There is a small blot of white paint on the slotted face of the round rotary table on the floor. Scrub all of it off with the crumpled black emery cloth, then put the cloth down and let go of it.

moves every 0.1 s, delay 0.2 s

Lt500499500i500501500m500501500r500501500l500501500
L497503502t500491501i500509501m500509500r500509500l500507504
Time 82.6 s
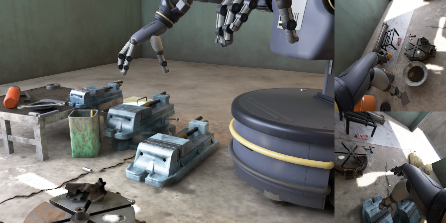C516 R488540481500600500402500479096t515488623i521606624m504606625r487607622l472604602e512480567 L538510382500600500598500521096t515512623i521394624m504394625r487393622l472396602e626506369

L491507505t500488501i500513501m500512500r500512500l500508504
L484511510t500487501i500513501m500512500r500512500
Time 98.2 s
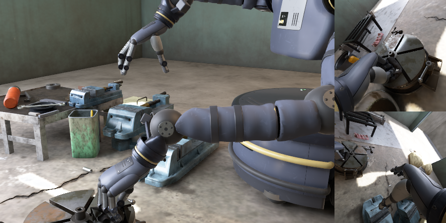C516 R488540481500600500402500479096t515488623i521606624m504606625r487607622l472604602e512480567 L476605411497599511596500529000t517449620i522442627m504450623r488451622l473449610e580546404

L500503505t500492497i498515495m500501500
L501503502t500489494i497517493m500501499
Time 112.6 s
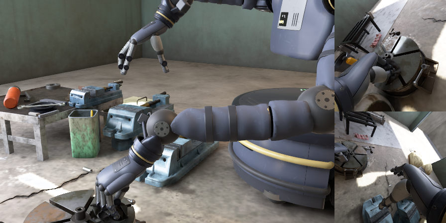C516 R488540481500600500402500479096t515488623i521606624m504606625r487607622l472604602e512480567 L474605414496599511596500529000t516448621i522444627m504450624r488453622l473450610e579547407

L517503500
L505503497
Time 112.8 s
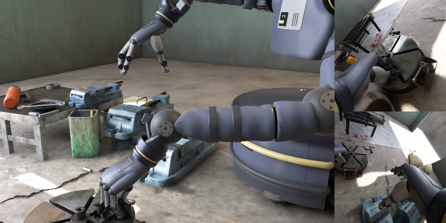C516 R488540481500600500402500479096t515488623i521606624m504606625r487607622l472604602e512480567 L478605415496599511596501529000t516448621i522444627m504450624r488453622l473450610e582547404

L492503495
L485503494
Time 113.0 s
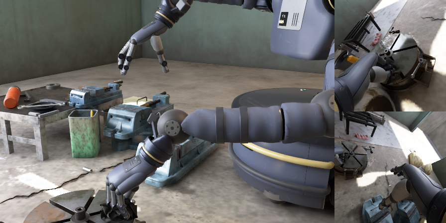C516 R488540481500600500402500479096t515488623i521606624m504606625r487607622l472604602e512480567 L479605414496599511596501529000t516448621i522444627m504450624r488453622l473450610e583548404

L486502495
L499502499
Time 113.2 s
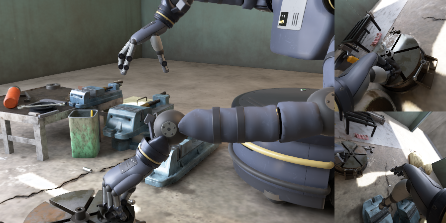C516 R488540481500600500402500479096t515488623i521606624m504606625r487607622l472604602e512480567 L476605413496599511596500529000t516448621i522444627m504450624r488453622l473450610e580546405

L511503503
L517503506
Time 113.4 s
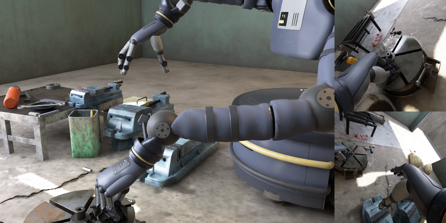C516 R488540481500600500402500479096t515488623i521606624m504606625r487607622l472604602e512480567 L475605412497599511596500529000t516447621i522444627m504450624r488453622l473450610e579546405

L516503506
L504503504
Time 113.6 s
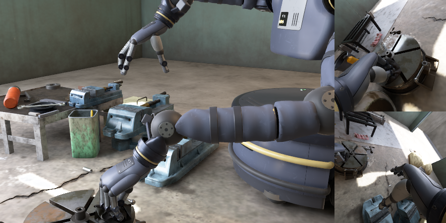C516 R488540481500600500402500479096t515488623i521606624m504606625r487607622l472604602e512480567 L478605414496599511596500529000t516447621i522444627m504450624r488453622l473450610e582547404

L491503501
L484503499
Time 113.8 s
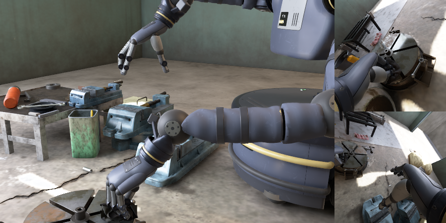C516 R488540481500600500402500479096t515488623i521606624m504606625r487607622l472604602e512480567 L479605414496599511596501529000t516447621i522444627m504450624r488453622l473450610e583548404

L484501499
L490496499
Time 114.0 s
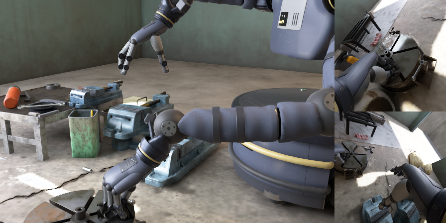C516 R488540481500600500402500479096t515488623i521606624m504606625r487607622l472604602e512480567 L475605414496599511596500529000t516447621i522444627m504450624r488453622l473450610e580547406

L496489500
L499479500
